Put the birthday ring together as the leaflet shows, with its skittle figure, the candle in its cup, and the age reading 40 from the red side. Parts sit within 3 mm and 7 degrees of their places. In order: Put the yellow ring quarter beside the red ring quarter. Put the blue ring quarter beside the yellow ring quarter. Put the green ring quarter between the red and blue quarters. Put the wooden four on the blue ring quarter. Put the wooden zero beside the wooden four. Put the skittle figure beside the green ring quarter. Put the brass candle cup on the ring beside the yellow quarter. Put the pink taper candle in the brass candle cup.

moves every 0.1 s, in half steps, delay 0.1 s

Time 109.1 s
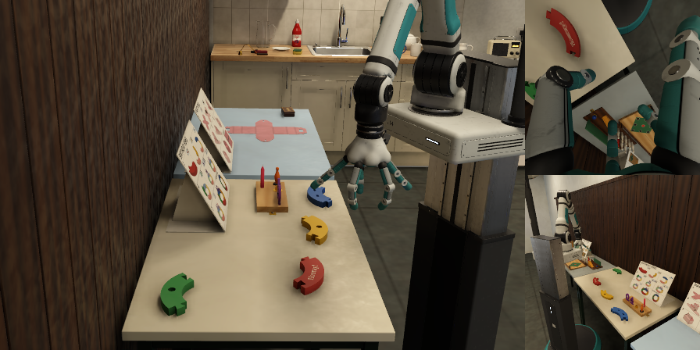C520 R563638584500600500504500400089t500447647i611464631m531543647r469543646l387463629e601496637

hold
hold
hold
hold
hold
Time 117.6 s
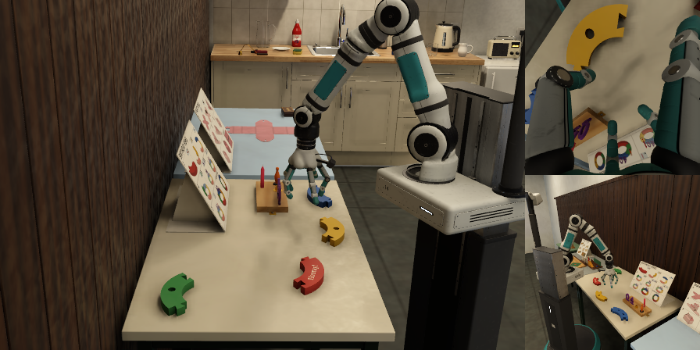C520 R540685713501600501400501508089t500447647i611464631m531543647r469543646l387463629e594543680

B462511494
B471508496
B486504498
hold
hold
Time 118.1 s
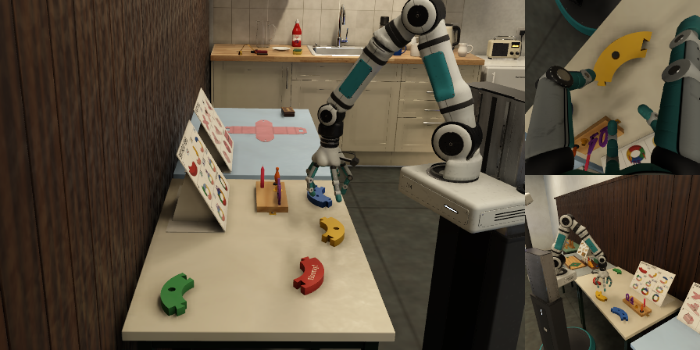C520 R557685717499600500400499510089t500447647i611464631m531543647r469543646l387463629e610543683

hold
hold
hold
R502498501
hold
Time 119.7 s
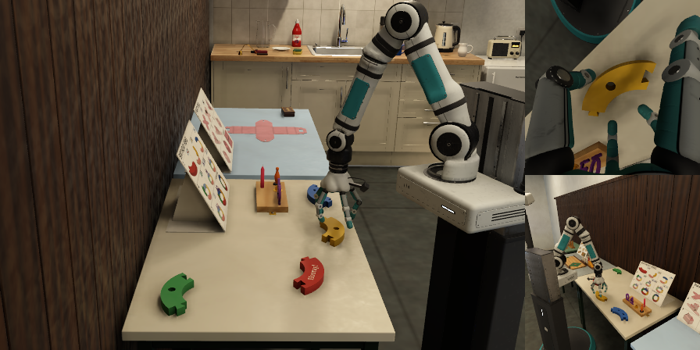C520 R564703707500600500400500505089t500447647i611464631m531543647r469543646l387463629e602547686

R503504500
hold
hold
R500514500t500502500i502500498m499499500r501499500
R500530500t500505500m497496500r503496500
R500542500t500505499
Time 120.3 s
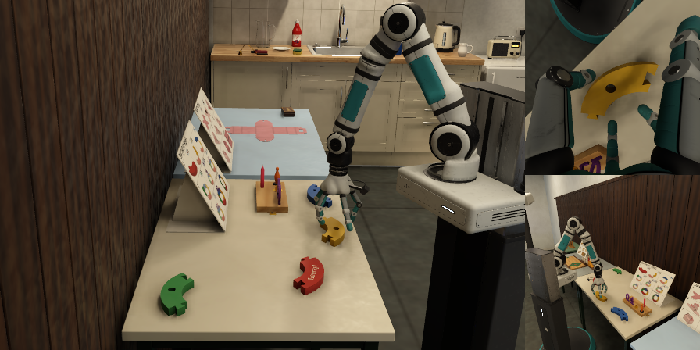C520 R564705707500600500400500505089t500448647i611464631m531542647r469543646l387463629e599549687

R500542500t500505499i502499498m497496500r503496500
R502534501t500501500m499500500r500499500l501500500
R502520501t500507499i501499499m496495499r503495499l502501502
R503508500t500501500i502499498m499499500r501499500l500500499
R501502498t500503500m498497500r502498500l499500500
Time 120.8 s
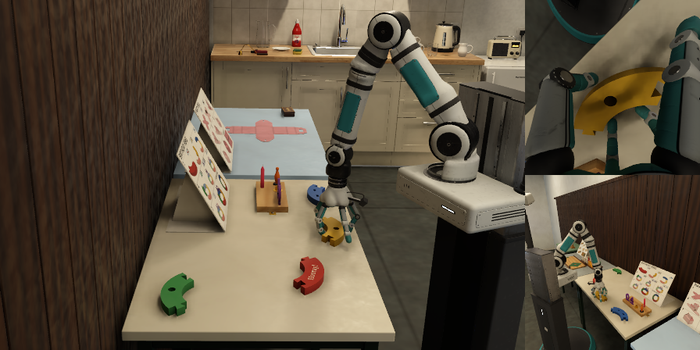C520 R564714707500600500400500505077t500454646i611464631m528538646r472538646l388463630e591555692

Rt500498501m500500501r500500501
hold
Rt500501500m499499500r501499500
Rt500505500m497496500r503496500
Rm497495500
Rt500505500m497495500r503496500
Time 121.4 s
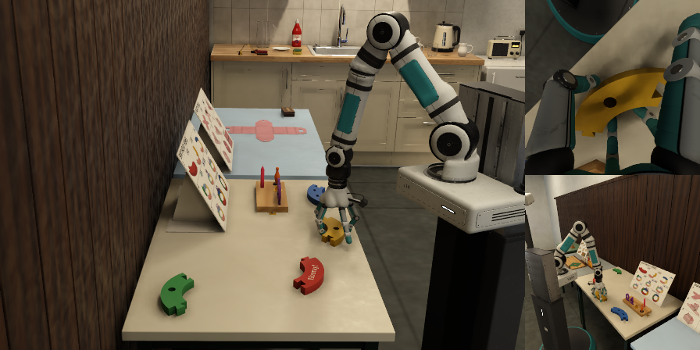C520 R564715707500600500400500505068t500458647i612463630m525534647r475535647l387463629e591555692

Rt500505500m497495500r503496500
Rt500501500m500499500r503496500
Rt500506498m496495498r503496499
Rt500519492i498501502m490485493r509487494l505501504
Rt500531485i495502505m484477488r514479489l506502505
Rt500533483i492502507m486476488r513476488l506502505
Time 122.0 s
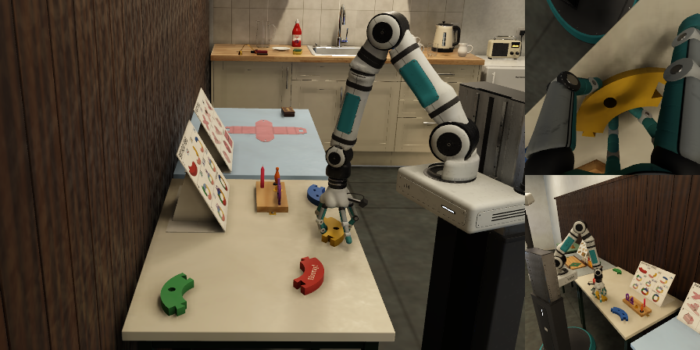C520 R564715707500600500400500505056t500463646i612464630m518530645r482530645l390464631e591555692

Rt500533483i493502506m492476490r508476490l506502505
R502500501i493502505m497476491r504477491l506502505
R500496500t500533482i495502504r503477491l506502504
R500480497500498500500i496501503m498475490r502476491l506502504
R496462492500492500500i496501503m499474490r501475491l506502504
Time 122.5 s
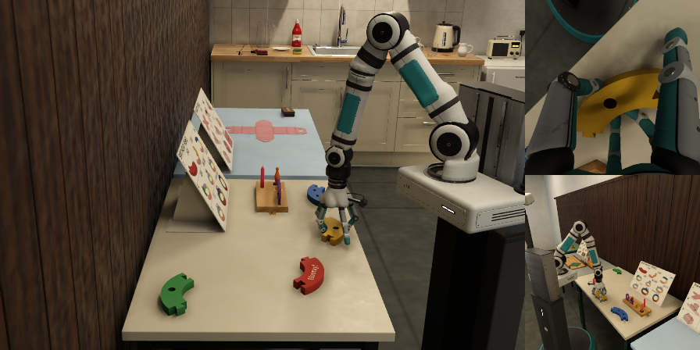C520 R564715707500600500400500505050t500464646i602467639m513528644r486528644l399467639e591555692

R477448470500478500500t500532483i498501501m500474490r500475491l507502504
R455442442500464500500m500474490r499475491l507502504
R437448419500446500500m501474491r498475491l506502503
R429460409500432500500m502474491l505502502
R427468405500422500500m503474491r497475491
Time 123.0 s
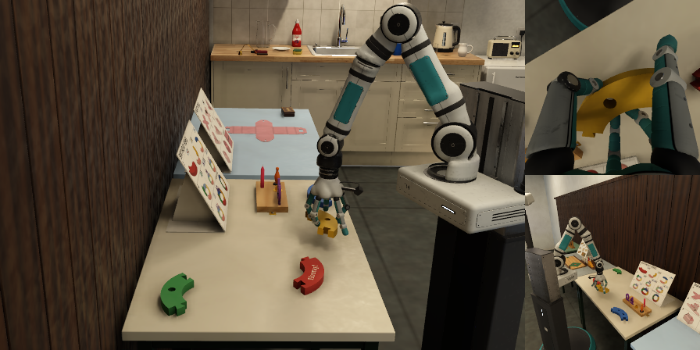C520 R553702693500600500404500473050t500463646i595469643m514528644r486528644l408470644e597548680

R429472406500418500500
R428476408497418500500m505474490r495475491
R428478408497422500500
R429484406497428500500t500533482m506473491r493474491
R435496408498438499500m507474491
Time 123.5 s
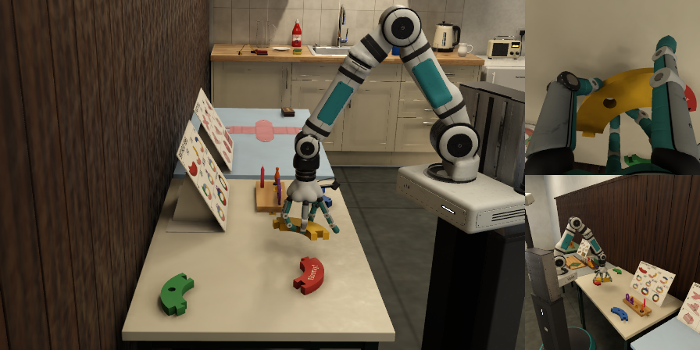C520 R534695668500600501446501416050t500463646i595469643m514527644r486528644l411471645e593549667

R448516427500454500500m509473491r492474491
R465532449499470502500r491474492
R483534476499484502500t500534482m510473492r490474492
R495528494499492502500
R502514501m512473492r488474492
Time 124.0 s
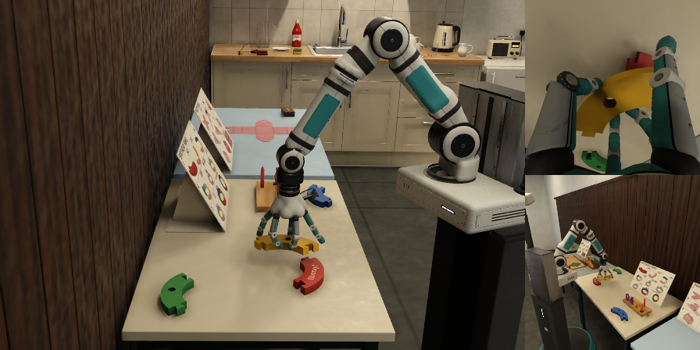C520 R523701654501600501476501403050t500462646i595469643m514527645r485527644l411471645e583556659

R502502501
R502498501m513473491r487474492
hold
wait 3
R502498504
hold
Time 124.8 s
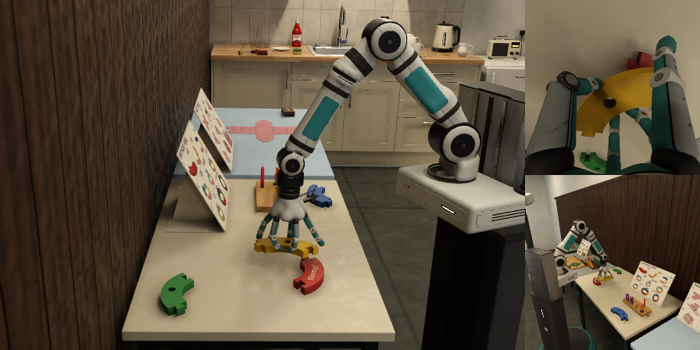C520 R523703654500600501477501403050t500462646i595469643m514527645r485527645l411471645e582557659

hold
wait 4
R499502516
R497508529
R495516538
R495520535
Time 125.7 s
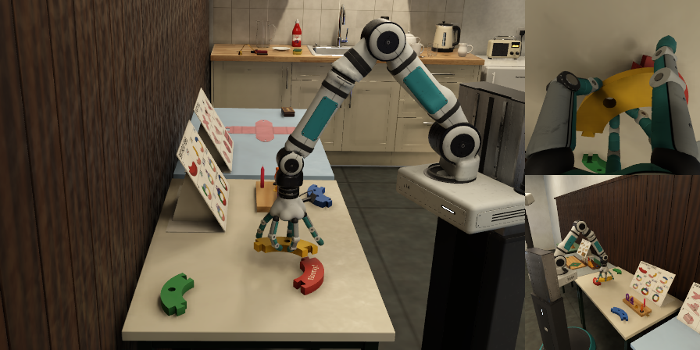C520 R523704657500600501476501403050t500462646i595469643m514527645r485527645l411471645e581558661

R497518525
R499514512
R500506503
hold
hold
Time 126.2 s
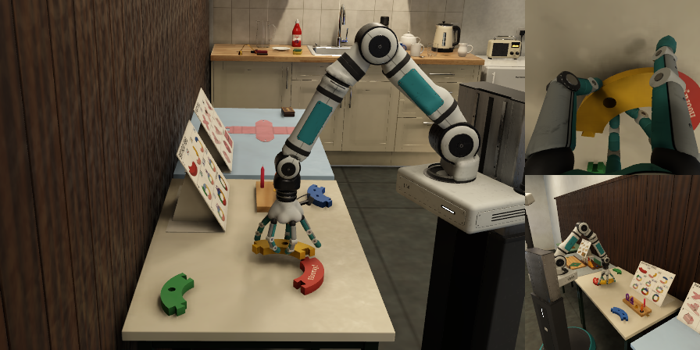C520 R522708662500600500477500403050t500462646i595469643m514527645r485527645l411471645e577560663

R502498501
hold
R502500501
R502502501
R502504501
R502506501
R502506501
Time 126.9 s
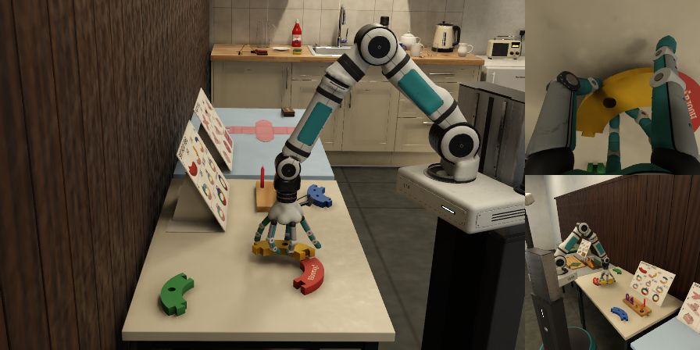C520 R522709662500600501477501403050t500462646i595469643m514527645r485527645l411471645e577561663

R502504501
hold
hold
hold
R502510501
R502520501t500535481m514473492r486474492
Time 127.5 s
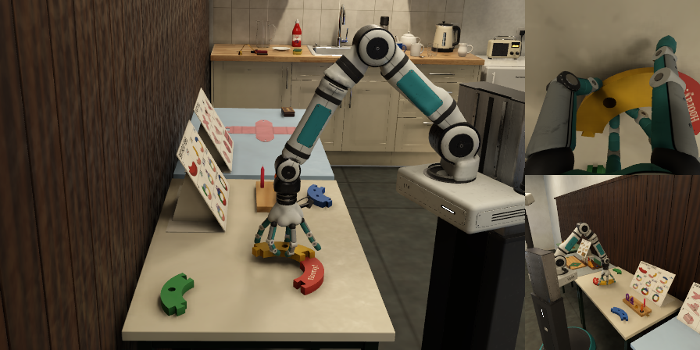C520 R522710662500600501477501403050t500462646i595469643m514527645r485527645l411471645e576562663

R502522501
R502516501
hold
R502500501
hold
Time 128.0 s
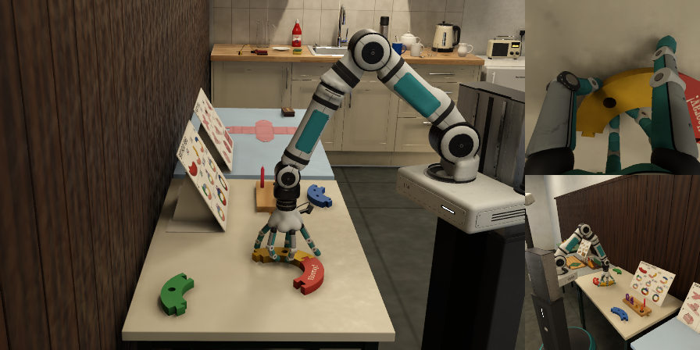C520 R522715662500600500477500403050t500463646i595469643m514527645r485527645l411471645e573564663

hold
Rt500527487i504499497m510479494r491480495
Rt500510497i501499499m502494499r499495499
R502498501t500499500i501500500m500501500r499500500
Rr499501500
R502496501m502500500
R502494501t500500499m502500500r498500500
R502476501t500498499i504499498m505503500r495503500l496499498
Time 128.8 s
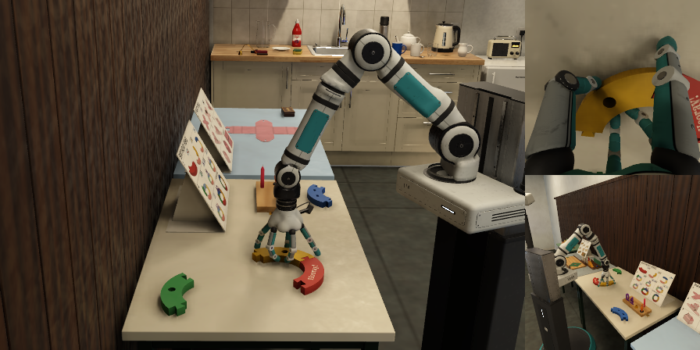C520 R522715662500600501476501403054t500460646i595470644m514529645r485529645l411471645e573564663

R504456505499504502500t500493500i508497495m510508501r491507501l490497495
R512444532498524503500t500488501i511496492m514512501r487511501l487496493
R520444565499546504500t500488501i508497494m512511501r489510501l485495490
R526454589500566507500i506498495r493508500l487495490
R529466598499578512500t500498500i505498496r497504500l491497493
